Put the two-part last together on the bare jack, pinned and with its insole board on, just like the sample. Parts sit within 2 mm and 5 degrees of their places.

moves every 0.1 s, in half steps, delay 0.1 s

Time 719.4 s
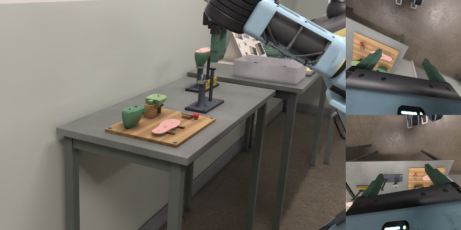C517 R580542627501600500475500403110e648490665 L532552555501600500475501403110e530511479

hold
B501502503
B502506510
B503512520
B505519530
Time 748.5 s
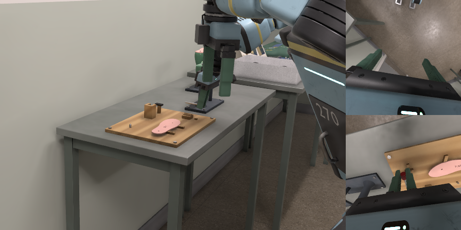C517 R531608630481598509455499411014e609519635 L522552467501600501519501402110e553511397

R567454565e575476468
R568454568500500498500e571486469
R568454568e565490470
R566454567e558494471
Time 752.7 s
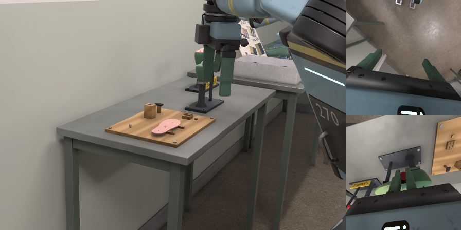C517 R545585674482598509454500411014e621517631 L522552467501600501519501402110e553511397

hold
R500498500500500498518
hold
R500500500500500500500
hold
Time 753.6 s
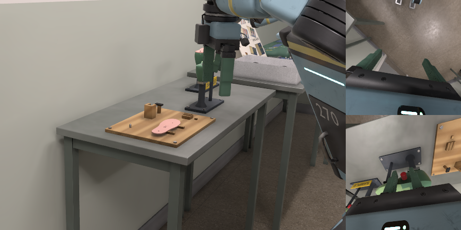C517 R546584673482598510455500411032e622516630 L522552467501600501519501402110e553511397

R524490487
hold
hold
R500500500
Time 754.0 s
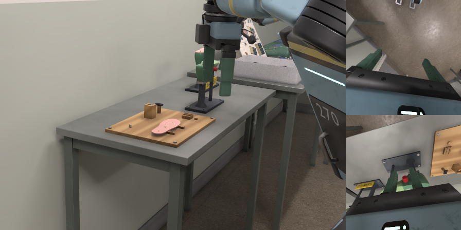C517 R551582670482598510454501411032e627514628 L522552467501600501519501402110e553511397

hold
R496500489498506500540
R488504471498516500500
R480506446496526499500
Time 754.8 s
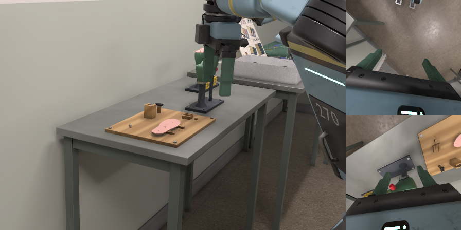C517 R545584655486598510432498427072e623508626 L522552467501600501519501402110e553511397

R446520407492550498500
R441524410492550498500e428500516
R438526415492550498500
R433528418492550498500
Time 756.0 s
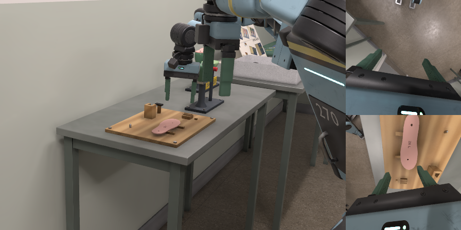C517 R509598605499600504402498517072e578524635 L522552467500600501519501402110e553511397

R477510474498516500500e471536499
R475510474498518501500e466494488
R472510469498520500500e457454475
R469512466496522499500e452444468
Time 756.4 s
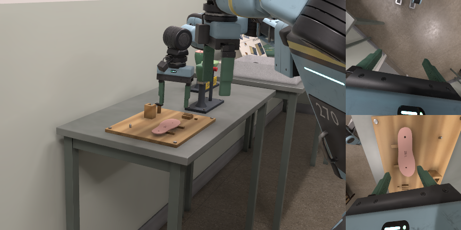C517 R504601600499600502405499530072e571531635 L522552467500600501519501402110e553511397

R472510469496518501500
R480508479498514501500
R489504487
R494502492498504500500
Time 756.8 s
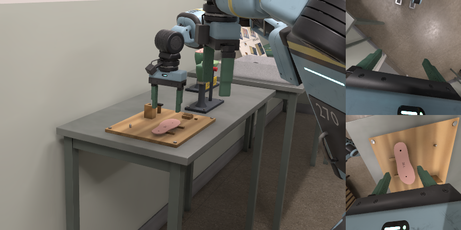C517 R498603593500600500410500543072e562522629 L522552467501600501519501402110e553511397

hold
hold
hold
R502520500502500500500
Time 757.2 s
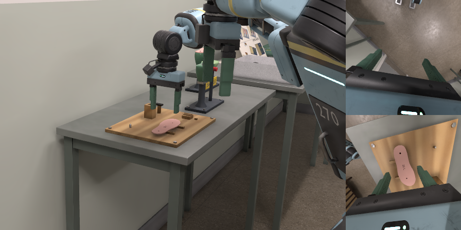C517 R498603592500600499410501544072e561521628 L522552467501600501519501402110e553511397

R502540500
R504554501
R501556502
R500548502
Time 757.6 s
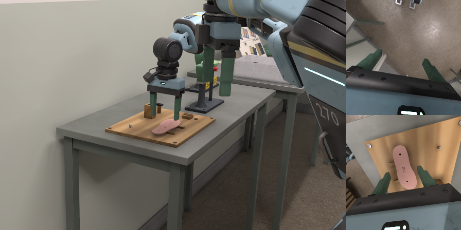C517 R498610592500600500410500544072e559523627 L522552467501600501519501402110e553511397

R500536500
R500520500
R500506500
hold
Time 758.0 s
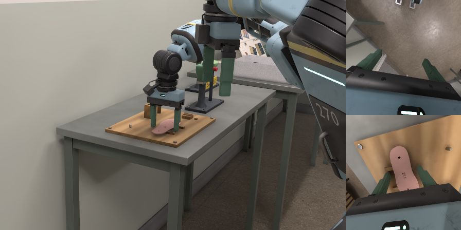C517 R498619592500600500410500545072e556525626 L522552467501600501519501402110e553511397

hold
R500500500500500500460
R500500500500500500460
R500500500500500500460
R500500500500500500460
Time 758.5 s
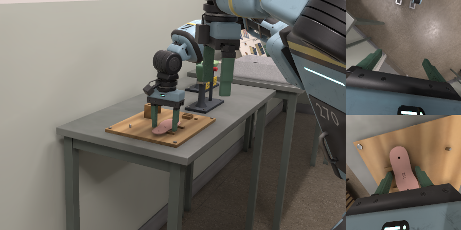C517 R498619592500600500410500544055e556525626 L522552467501600501519501402110e553511397

R500500500500500500490
R500500500500500500490
R500496500500500500490
R502480500
R503462503
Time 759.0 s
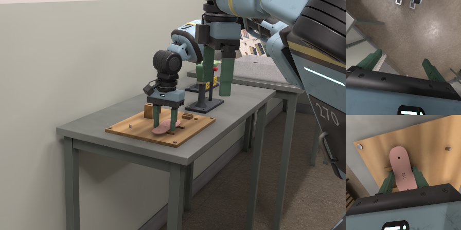C517 R498618592500600500410500544049e556524626 L522552467501600501519501402110e553511397

R508448516
R515446532
R516454537e552534533
R515464534e545544529
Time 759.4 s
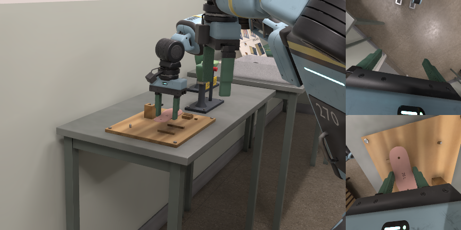C517 R500608596500600500410500544049e563525631 L522552467501600501519501402110e553511397

R515468532
R515468530e535526517
R517466533e529488507
R519460540
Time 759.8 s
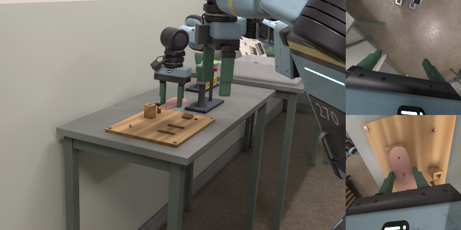C517 R503600603499600500410500544049e572534636 L522552467501600501519501402110e553511397

R520454546
R523448551
R528438562
R532432571
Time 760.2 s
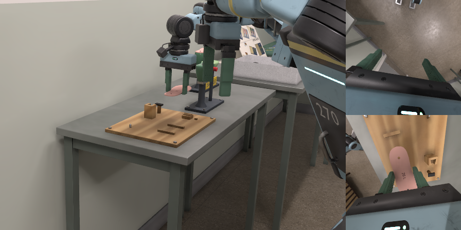C517 R507591613500600500410500545049e580523635 L522552467501600501519501402110e553511397

R533432576
R537438579
R539450585
R542466592502500499500
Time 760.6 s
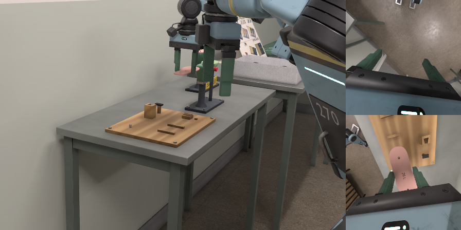C517 R515576629499600500410499545049e592512633 L522552467501600501519501402110e553511397

R541482594
R543492596
R545498597
R545500597
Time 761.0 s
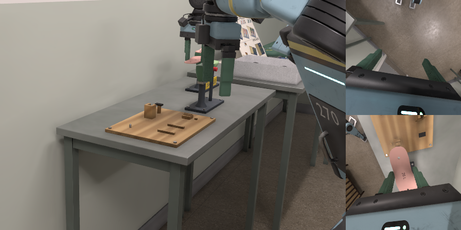C517 R524571649500600501410499544049e599510632 L522552467501600501519501402110e553511397

R543500596
R538502589
R534506574
R524510553
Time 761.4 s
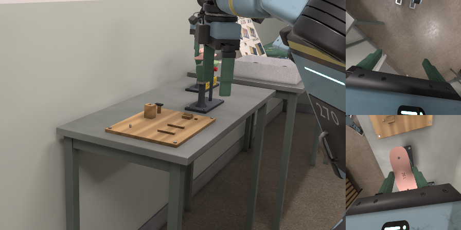C517 R533571670499600501410499545049e602513633 L522552467501600501519501402110e553511397

R512514529
R504516511
R501510502
hold
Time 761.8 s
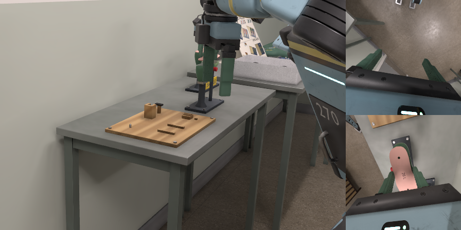C517 R537574677500600501410499545049e601515634 L522552467501600501519501402110e553511397

R500500500
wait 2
R498502500
R496506499
R494508499498502500500
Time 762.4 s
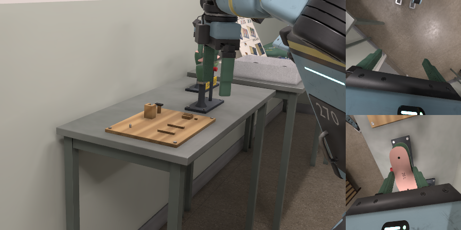C517 R536575677500600501410499545049e601515634 L522552467501600501519501402110e553511397

R494510499
R496512499
R500510498
R500506498500502500500
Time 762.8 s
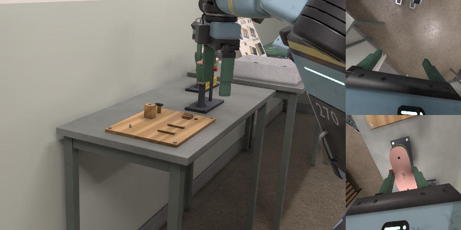C517 R536577677500600501411500545049e600516635 L522552467501600501519501402110e553511397

R500502500500504500500
R500504500
R500506500
hold
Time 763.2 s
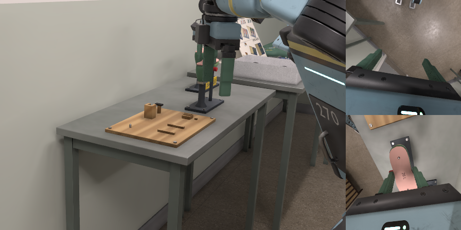C517 R536578677500600501412500547049e600516635 L522552467501600501519501402110e553511397

hold
R500502500500500500518
hold
hold
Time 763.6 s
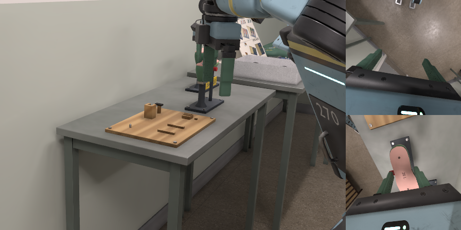C517 R536578677500600501412500547062e600516635 L522552467501600501519501402110e553511397

hold
R500492500
R500474500
R502452500
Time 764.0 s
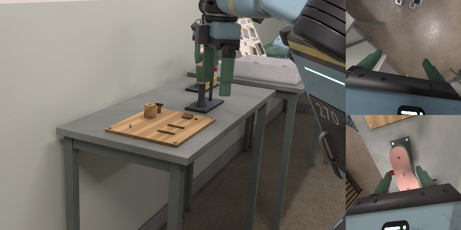C517 R536577677500600501412500547067e600516635 L522552467501600501519501402110e553511397

R502434500
R500426500
R500432500
R500450500
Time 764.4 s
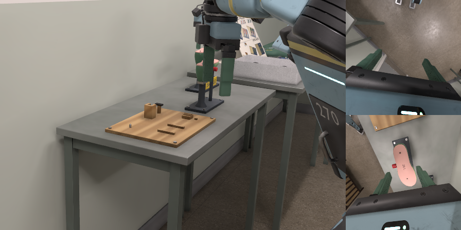C517 R536563677500600501412499547067e600513633 L522552467501600501519501402110e553511397

R500476500
hold
hold
hold
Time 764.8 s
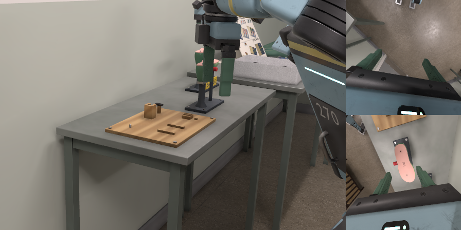C517 R536558677500600501412500547067e599511633 L522552467501600501519501402110e553511397

hold
hold
hold
hold
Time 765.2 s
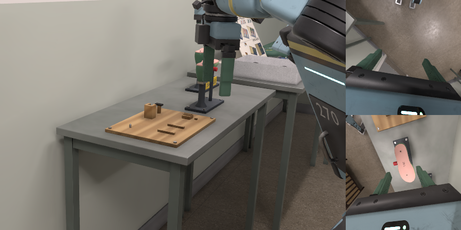C517 R536558677500600501412500547067e599511633 L522552467501600501519501402110e553511397

hold
hold
hold
hold
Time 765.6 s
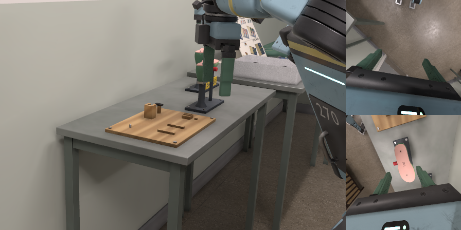C517 R536558677500600501412500547067e599511633 L522552467501600501519501402110e553511397

done
